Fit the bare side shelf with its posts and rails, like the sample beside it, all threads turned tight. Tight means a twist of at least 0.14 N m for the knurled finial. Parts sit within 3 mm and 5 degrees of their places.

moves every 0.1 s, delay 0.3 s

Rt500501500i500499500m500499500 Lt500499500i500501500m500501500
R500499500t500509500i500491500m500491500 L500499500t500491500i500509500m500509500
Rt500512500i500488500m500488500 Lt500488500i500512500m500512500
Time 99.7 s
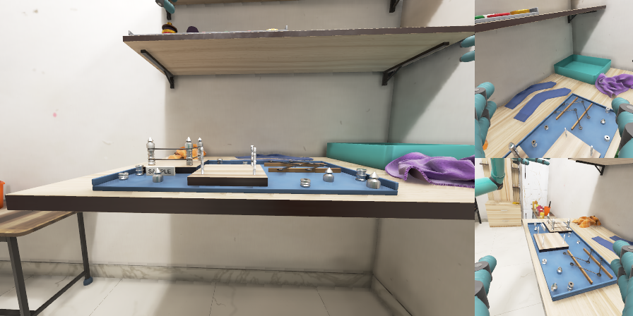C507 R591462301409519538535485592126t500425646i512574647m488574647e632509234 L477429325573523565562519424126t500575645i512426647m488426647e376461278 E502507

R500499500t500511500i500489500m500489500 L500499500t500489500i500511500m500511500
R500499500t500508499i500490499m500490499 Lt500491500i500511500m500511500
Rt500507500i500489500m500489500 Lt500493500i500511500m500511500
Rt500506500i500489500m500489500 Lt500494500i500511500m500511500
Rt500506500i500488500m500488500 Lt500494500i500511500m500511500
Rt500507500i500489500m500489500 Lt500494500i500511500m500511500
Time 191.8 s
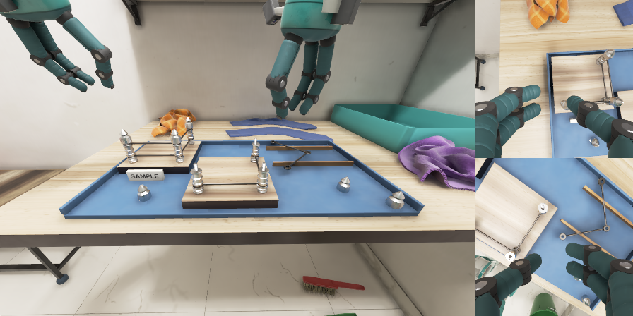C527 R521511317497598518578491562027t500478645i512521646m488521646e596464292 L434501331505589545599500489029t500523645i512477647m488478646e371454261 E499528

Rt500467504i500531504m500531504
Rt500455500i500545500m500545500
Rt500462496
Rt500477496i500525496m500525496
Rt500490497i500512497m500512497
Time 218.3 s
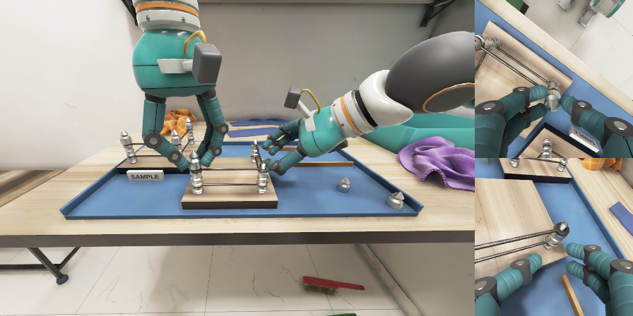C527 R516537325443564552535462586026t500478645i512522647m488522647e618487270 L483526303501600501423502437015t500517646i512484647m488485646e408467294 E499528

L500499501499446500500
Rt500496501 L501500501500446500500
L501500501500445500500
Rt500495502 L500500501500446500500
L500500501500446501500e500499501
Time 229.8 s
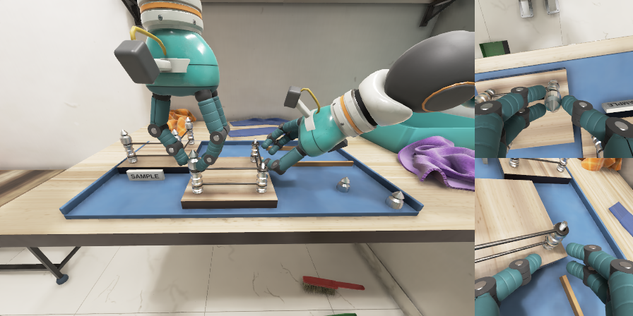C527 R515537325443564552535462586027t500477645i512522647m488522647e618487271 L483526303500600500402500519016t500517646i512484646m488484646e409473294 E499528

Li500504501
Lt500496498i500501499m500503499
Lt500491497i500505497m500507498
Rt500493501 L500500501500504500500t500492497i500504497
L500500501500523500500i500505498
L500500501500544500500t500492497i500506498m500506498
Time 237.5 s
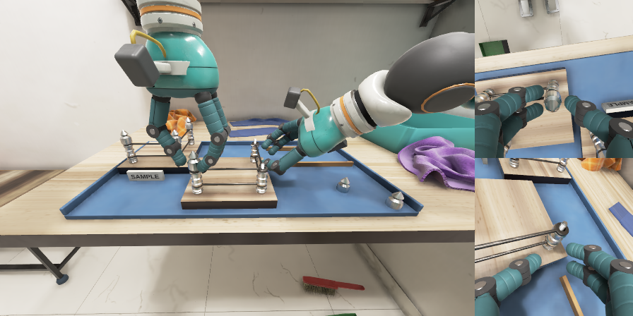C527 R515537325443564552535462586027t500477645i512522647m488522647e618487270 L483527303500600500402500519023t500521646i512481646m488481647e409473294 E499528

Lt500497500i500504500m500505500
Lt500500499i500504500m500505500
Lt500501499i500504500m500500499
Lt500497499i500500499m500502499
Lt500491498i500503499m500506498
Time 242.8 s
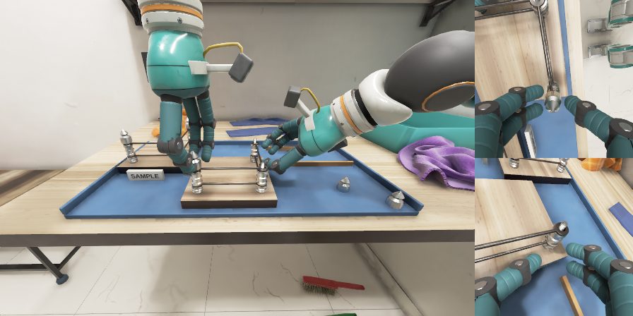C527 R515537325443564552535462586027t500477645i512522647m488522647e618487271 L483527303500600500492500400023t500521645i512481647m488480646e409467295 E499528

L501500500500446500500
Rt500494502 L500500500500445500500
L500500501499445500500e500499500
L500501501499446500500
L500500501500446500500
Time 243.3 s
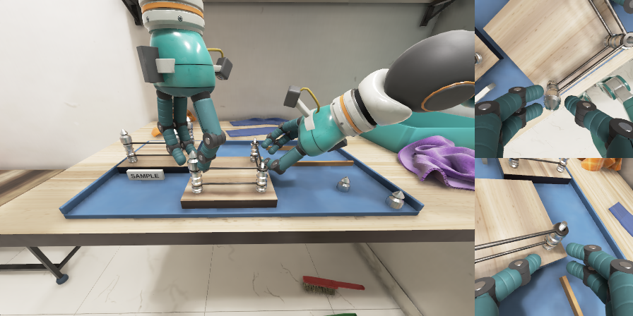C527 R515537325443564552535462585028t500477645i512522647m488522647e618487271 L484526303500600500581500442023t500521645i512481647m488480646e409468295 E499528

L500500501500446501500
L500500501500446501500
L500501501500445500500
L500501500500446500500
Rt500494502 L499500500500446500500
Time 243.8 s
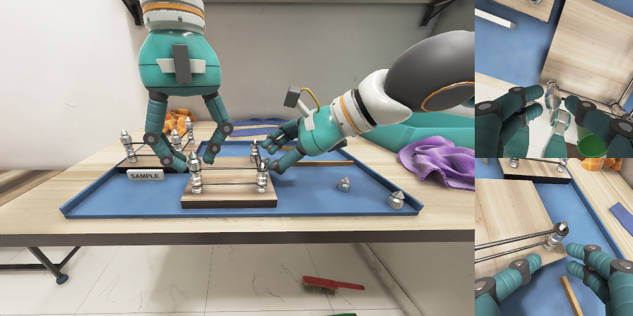C527 R515537325443564552535462586027t500477645i512522647m488522647e618487271 L484526303500600500587500549023t500521645i512481647m488480646e409469295 E499528

L499500500500445500500e498499499
L499500501500445500500
L500500501500446501500
Rt500494502 L500501500500446501500
L500500500500445500500
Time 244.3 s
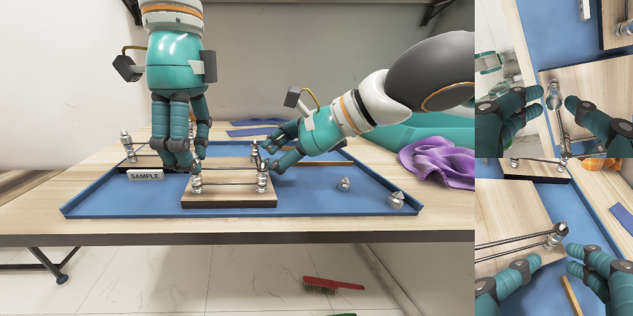C527 R515537325443564552535462586027t500477645i512522647m488522647e618487271 L483526303500600500513500599023t500521645i512481647m488480646e409470294 E499528

R501504500 L500500500500446500500
L499500500500446500500
L499501500500446500500
L500501500500458500500
L501500501500479500500e500498500
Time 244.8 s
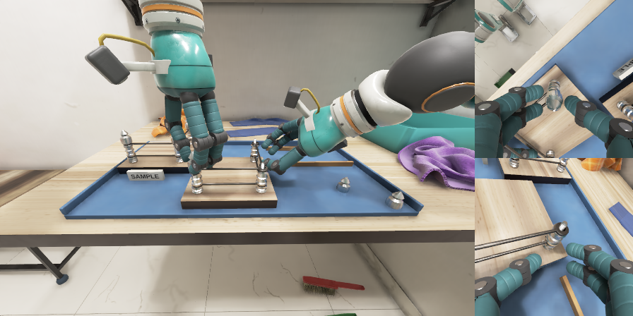C527 R515537325443564552535462586027t500477645i512522647m488522647e618487270 L483526303500600500416500554023t500521645i512481647m488480646e409472294 E499528

hold
hold
hold
hold
Lt500496500i500504500m500504500
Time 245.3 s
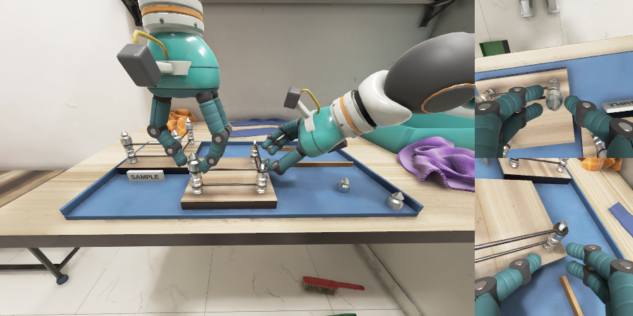C527 R515537325443564552535462586027t500477646i512522647m488522647e618487270 L483527303500600500402500519023t500521645i512481647m488480646e409472294 E499528

Lt500495500i500505500m500505500
Li500505500
L500500500t500501500i500505500m500505500
Lt500501500i500505500m500505500
Li500505500m500505500
Rt500494501 Li500506500m500505500
Lt500496499i500504499m500503499
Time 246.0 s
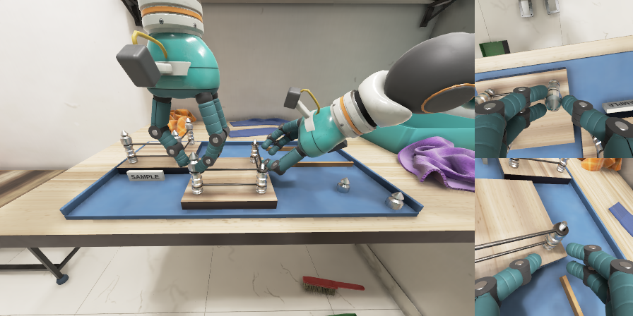C527 R515537325443564552535462586027t500477645i512522647m488522647e618487270 L483527303500600500402500519015t500518646i512486647m488485646e409472294 E499528

Lt500486494i500510495m500509495
Lt500477489i500516491m500516492
L499500500500504500500t500475487i500518490m500518491
L500500501500523500500i500517492m500518492
L500500501500543500500t500477489
L500499501500553500500m500519491
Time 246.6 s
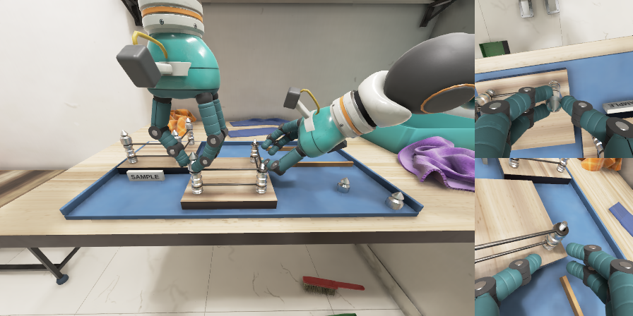C527 R515537325443564552535462586027t500477645i512522647m488522647e618487270 L483527303500600500402500520009t500516644i512491646m488489646e409472294 E499528

L501499501500555500500
L501500501500556500500
L501500500500555500500
L501499500500554500500
L501499500500555500500
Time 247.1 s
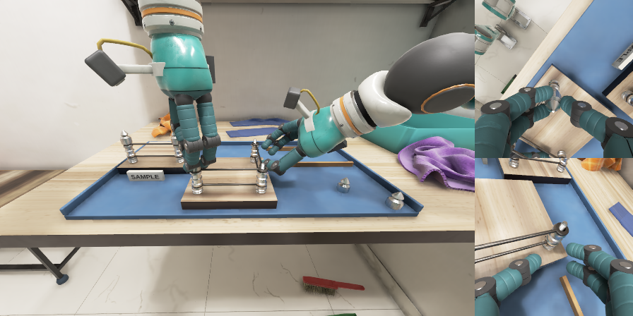C527 R515537325443564552535462586027t500477645i512522647m488522647e618487270 L483527303500600500451500587008t500515644i512491646m488489646e409472294 E499528

L501500500500556500500e500494501
Rt500494502 L501500500500555500500
L501499500500555500500
L501499500500556499500
L501500500500555499500
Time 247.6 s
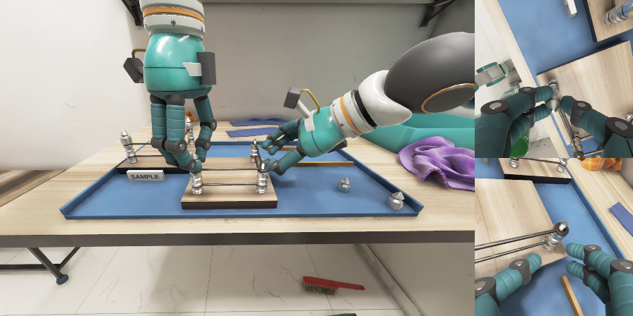C527 R515537325443564552535462586027t500477645i512522647m488522647e618487270 L483527303500600500549500587008t500515644i512491646m488490646e409470294 E499528

L501500500500553500500
L501499500500541500500
L500499500500528500500
L500500500500522500500t500479490i500518491
L500500500500521500500
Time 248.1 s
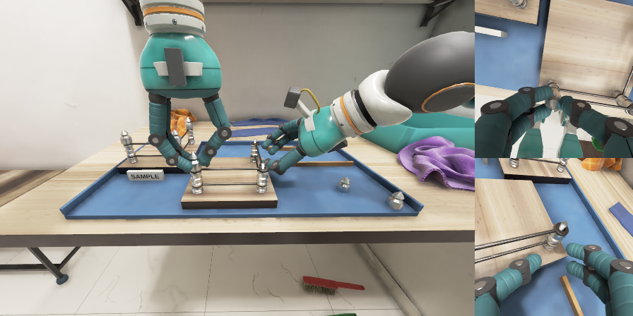C527 R515537325443564552535462586027t500477645i512522647m488522647e618487270 L484527303500600500600500505007t500514644i512490646m488490646e409469294 E499528

L501499500500521500500
L501500500500521500500
L500500500500521500500
L500499500499521500500
L500499500499521500500
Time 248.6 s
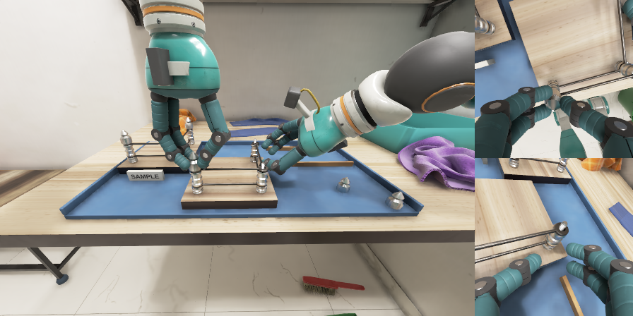C527 R515537325443564552535462586027t500477645i512522647m488522647e618487270 L484527303500600500593500464007t500514644i512490646m488490646e409469294 E499528

L500500500500521500500e499496500
L500500500500521499500
L501499500500521500500
L501499500500521500500m500516492
L500500500500521500500
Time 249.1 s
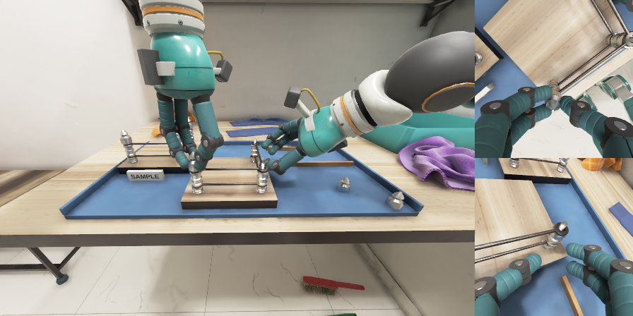C527 R515537325443564552535462586027t500477645i512522647m488522647e618487270 L483527303500600500572500431007t500514644i512490646m488491646e409468294 E499528

L500500500500521500500
L500499500500521500500
L501499500500521500500
L501500500499521500500i500520490
L500500500499521500500
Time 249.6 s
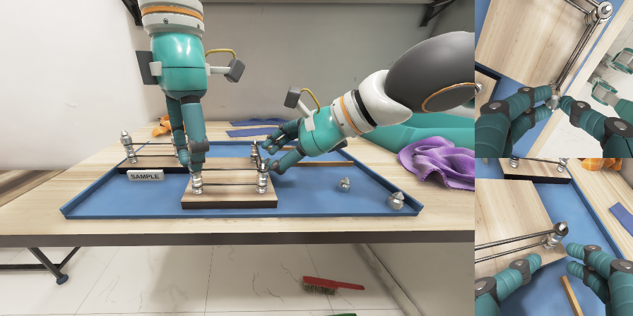C527 R515537325443564552535462586027t500477645i512522647m488522647e618487270 L483527303500600500540500408007t500514644i512490646m488491646e409467294 E499528

L500500500500521500500
L500500500500522500500
L501500500500520500500
L501500500500512500500
L501499500500505500500
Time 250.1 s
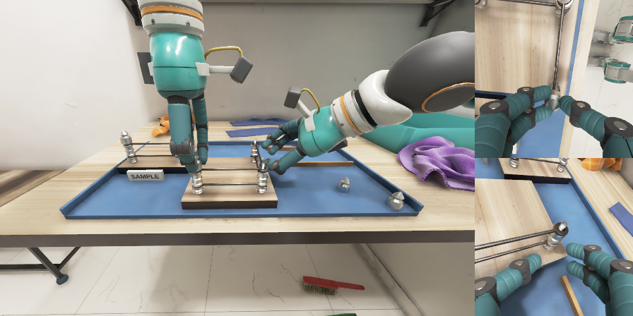C527 R515537325443564552535462586027t500477645i512522647m488522647e618487270 L483527303500600500502500400007t500514644i512489646m488491645e409467294 E499528

hold
hold
L501500500500509500500
L501500500500518500500
L501500500500522500500
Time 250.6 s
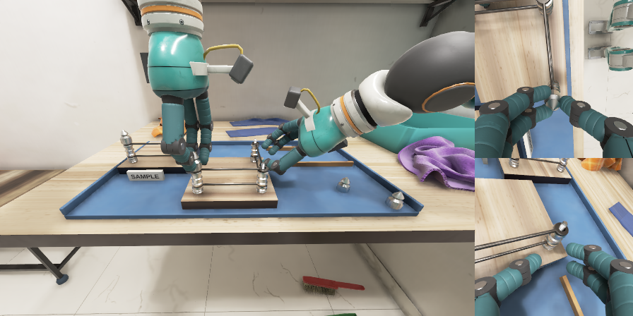C527 R516537325443564552535462586027t500477645i512522647m488522647e618487270 L483527303500600500487500401007t500514644i512489646m488492645e409467294 E499528

L501500500499523500500
Rt500494502 L501499500499522500500
L501499500500521500500i500522489m500513494
L501500500500513499500
L501501500500505500500i500525488m500509496
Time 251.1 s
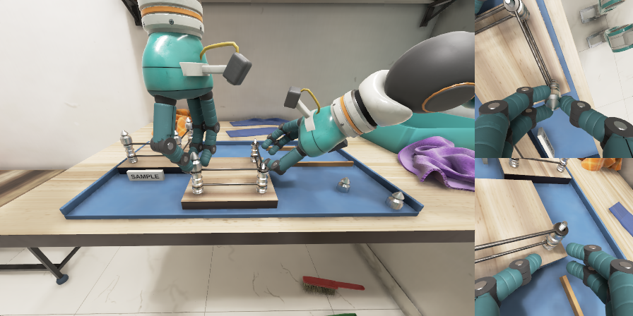C527 R516537325443564552535462586027t500477645i512522647m488522647e618487270 L483527303500600500455500411007t500514644i512488647m488493645e409467294 E499528

L501500499
hold
hold
R502498498 Lt500484493i500519492m500506497
R505492496 L501501500t500494498i500507498m500502499
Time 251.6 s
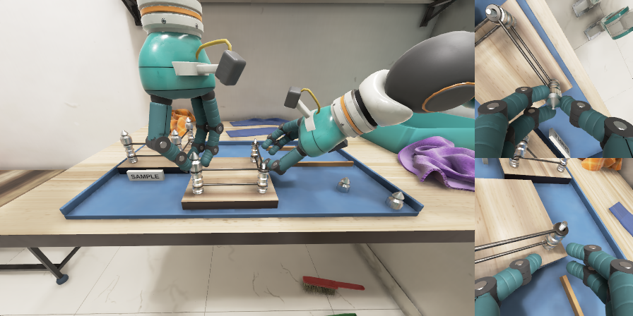C527 R516537325443564552535462586027t500478645i512522647m488522647e618487270 L483527303500600500441500419006t500514644i512487647m488495645e409467294 E499528

R507482494 Lt500501500i500499500m500499500
R509474493500499499500t500502499 Lt500502500i500498500m500497500
R510471493496497494500t500504499e505460504 Lt500503500i500497500m500496500
R513470492492494487500t500504499e501450508 L501499499t500503500i500496500m500495500e500496501
R524473487490491483500t500503499 L500493500t500509500i500492499m500484501
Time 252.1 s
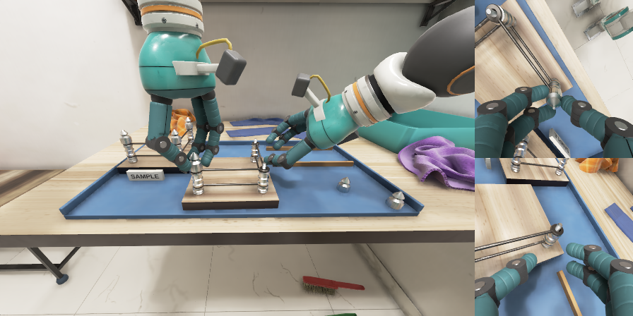C527 R518532323444565552535462586033t500472647i512522647m488522647e620484269 L483527303500600500441500419009t500516645i512486647m488495645e409467294 E499528

R535480480488490481500 L500485500500499499500t500507500m500481501
R542488476488491482500 L500476500500494498500t500503501i500495500m500485502
R545494474489492484500 L498470500501487497500m500494501
R547498474490492485500 L494468502503476495500t500499500m500500501
R546501475491492485500 L490468505504467492500
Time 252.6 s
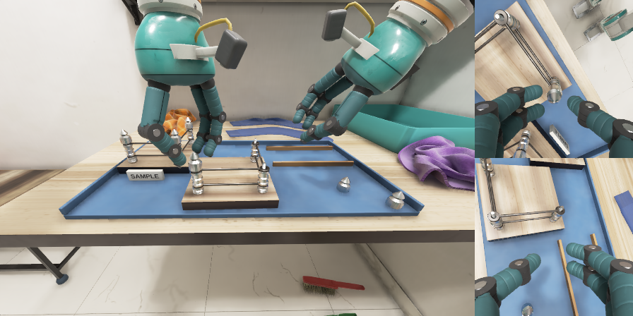C527 R531519315458585533513470594028t500477646i512522647m488522647e623460268 L483522303501600500443501418029t500525645i512479646m488479645e409464294 E499528

R543504476490492484500 L484472508504463490500
R538508479489492483500 L478477512504463491500m500501500e469486480
R527514486489492482500 L472483515504463491500e469488477
R516519492490492483500 L468488518504463491500e467493474
R507517497494495489500 L462495521504463490500e468498471
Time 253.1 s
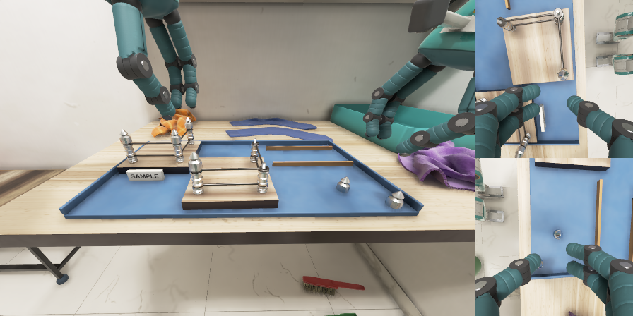C527 R556519301482598512492486599028t500477645i512522647m488522647e630450256 L478506306512599510494511401030t500524645i512477647m488477647e399456289 E499528

R502512500 L459499523504463490500e470496469
R500507499 L459501523504463491500e472498470
L459501523504463491500e478499473
L459502523504463491500e481500475
L460501523505463491500e486499479
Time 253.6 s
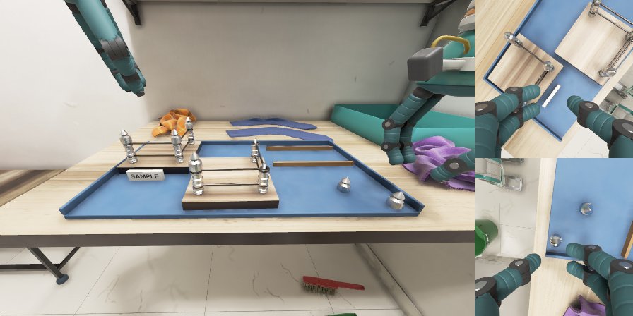C527 R563527297500600500482500598028t500477645i512522647m488522647e627454262 L456501318516594530567512427029t500524645i512477647m488477647e379452271 E499528

L463501521504466492500e489498483
L468502518503471493500
L481501511502482496500
hold
L500500500
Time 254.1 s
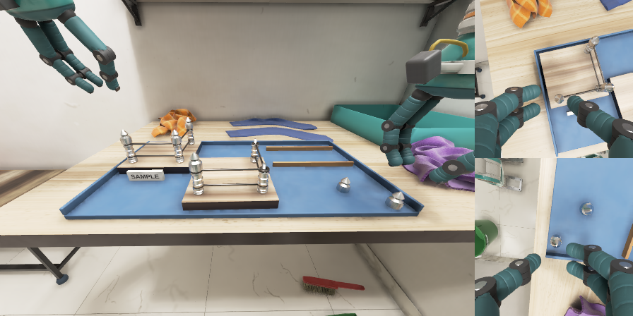C527 R563527297500600500482500598028t500477645i512522647m488522647e627454262 L437502330508590543598502479029t500524645i512477647m488477647e372452262 E499528

hold
R500503500
R501513500
R502524501e498507504
R501528501
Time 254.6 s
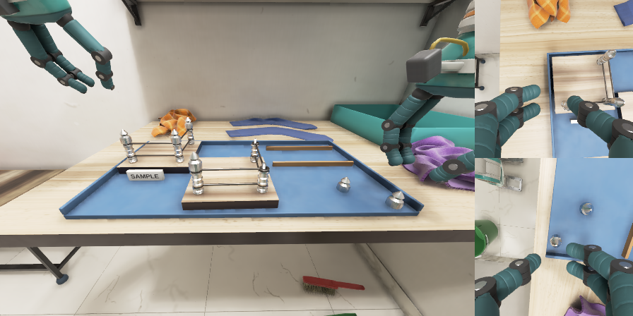C527 R563527298500600500482500598028t500477645i512522647m488522647e627454262 L434502332505589545599500489029t500524645i512477647m488477647e371452260 E499528

R500525500
R501519500
R500513500
R500510500
R500509500
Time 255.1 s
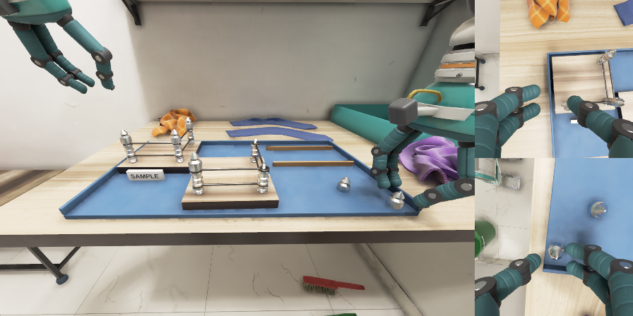C527 R563539298500600500482500598028t500477645i512522647m488522647e626458264 L434502332505589545599500489029t500524645i512477647m488477647e371452260 E499528

hold
R500501500
hold
hold
Rt500505500i500495500m500495500
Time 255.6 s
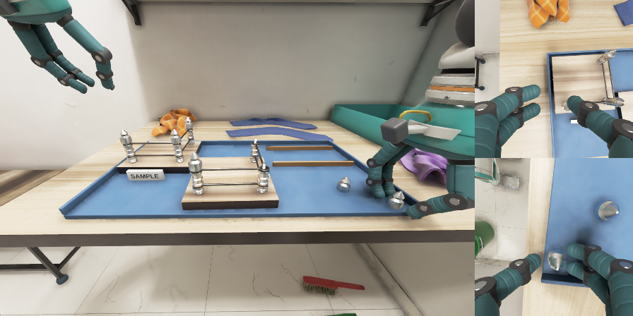C527 R563543298500600500482500598028t500477645i512522647m488522647e626461265 L434502332505589545599500489029t500524645i512477647m488477647e371452260 E499528

hold
Rt500505500i500495500m500495500
Rt500505500i500495500m500495500
Rt500505500i500495500m500495500
Rt500505500i500495500m500495500
Rt500505500i500495500m500494500
Rt500501499i500499499m500498499
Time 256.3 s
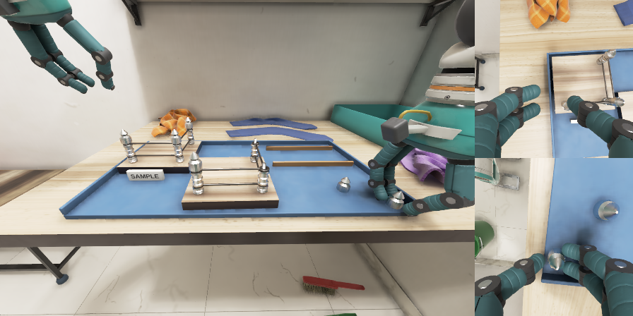C527 R563543298500600500482500598015t500483645i512516647m488516647e626461265 L434502332505589545599500489029t500524645i512477647m488477647e371452260 E499528

Rt500506497i500496498m500495498
Rt500511495i500492496m500492496
Rt500514494i500490496m500490496
Rt500512495
R500497500
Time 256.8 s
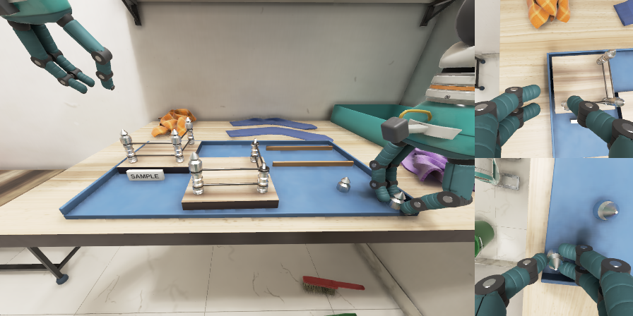C527 R563543298500600500482500598011t500485646i512513647m488513647e626461265 L434502332505589545599500489029t500524645i512477647m488477647e371452260 E499528

R500492500m500490496
R500485500
R500478500
R500480499
R500490500
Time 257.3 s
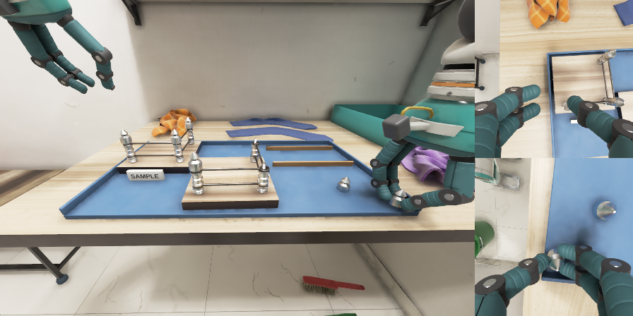C527 R563541298500600500482500598009t500487645i512512646m488513647e626460264 L434502332505589545599500489029t500524645i512477647m488477647e371452260 E499528

hold
hold
hold
R499493500500499500500
R499485500500497500500
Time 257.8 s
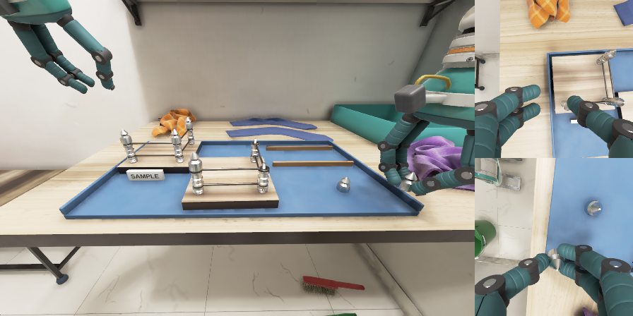C527 R564534298500600500482500598009t500487645i512512646m488513647e627457263 L434502332505589545599500489029t500524645i512477647m488477647e371452260 E499528

R497478500500491500500
R492473500500485500500
R481470502500479500500
R468470503499474500500e483493524
R456476504499474500500e473496535
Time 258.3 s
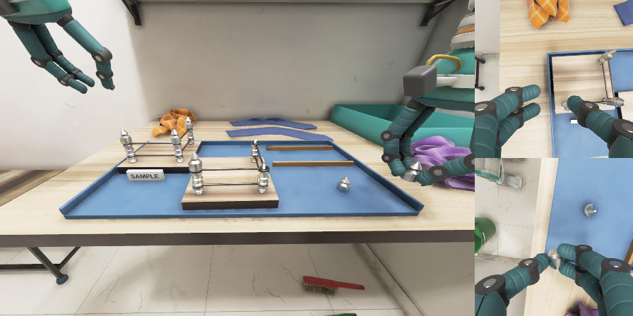C527 R563529298500600500475500597009t500487645i512512646m488513647e627455262 L434502332505589545599500489029t500524645i512477647m488477647e371452260 E499528

R449484504500476500500e464501541
R445491504500477500500e459505542
R444495505500478500500e454505540
R444497505500479500500e452505535
R447501504500480500500e453505529
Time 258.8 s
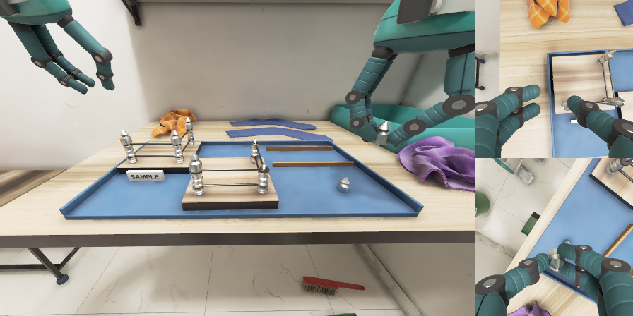C527 R544515299500600500436500577009t500487645i512512646m488513647e615452277 L434502332505589545599500489029t500524645i512477647m488477647e371452260 E499528

R454505503500480501500
R464511502500479501500
R479513502500482501500
R491515501500487500500
R498512500 L500500500
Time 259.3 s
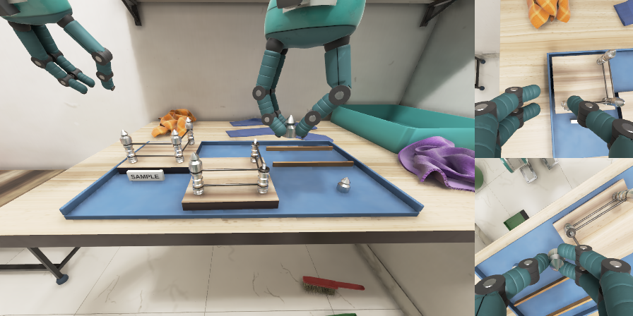C527 R516515302501600499411501545009t500487645i512512646m488513647e590455295 L434502332505589545599500489029t500524645i512477647m488477647e371452260 E499528

R500508500501498501500
R501504500
hold
R500500500
hold
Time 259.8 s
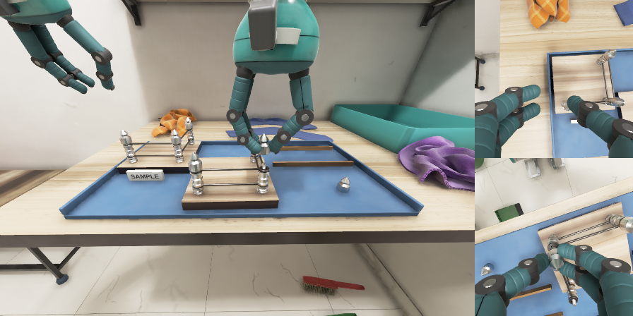C527 R509521302500600500403500526009t500487645i512512646m488513647e584460297 L434502332505589545599500489029t500524645i512477647m488477647e371452260 E499528

R500501500
R502503500501500501500
R503505499503500501500
R502506499
R500507500
R500506500
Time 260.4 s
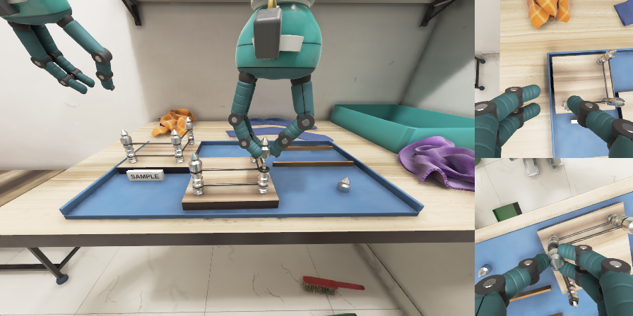C527 R510522302499600501403498526009t500487645i512512646m488513647e585460297 L434502332505589545599500489029t500524645i512477647m488477647e371452260 E499528

R500505500
R500505500
R500505500
hold
R500501500
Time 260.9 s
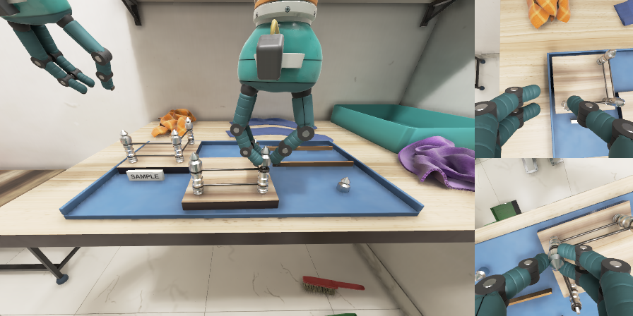C527 R510526302499600503403498526009t500487645i512512646m488513647e586462297 L434502332505589545599500489029t500524645i512477647m488477647e371452260 E499528

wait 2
R500501500500512501500 L514501499502509501500i500501500m500501500
R500501499500526501500 L529501498503519503500
R499501499500540500500i500492497m500489495 L537502498503524504500
R499501499500550500500e494499502 L539502498503525504500
R499500499500555500500 L540503497504527503500
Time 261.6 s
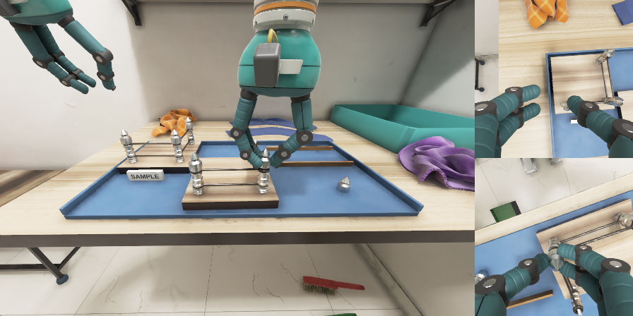C527 R510527302498600503405497532008t500487645i512512646m488512646e586463297 L436502332507589546599501484029t500524645i512477647m488477647e371452261 E499528

R499500499500557500500 L539504497504527503500
R499501500500557500500 L536507498504527504500
R499501500500557500500 L532511499504527504500e511507514
R500501500500557500500 L527515499503527504500e510508512
R500501500500557500500 L523519499503526504500e508510510
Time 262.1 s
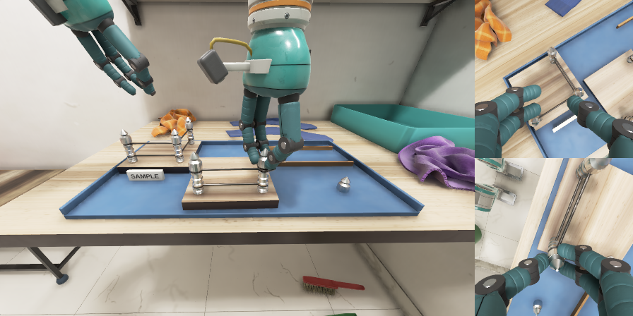C527 R510526302502600503468497595008t500487645i512512646m488512646e583463298 L457503330523587544579510440029t500524645i512478647m488478647e377456270 E499528

R500501500500557500500 L518524499504527503500
R500501500500557500500e499500500 L514526500504527503500
R500501500500556500500 L509530500504525504500
R500501500500557500500 L506533501503523503500
R501501500500557500500 L504531502502514502500
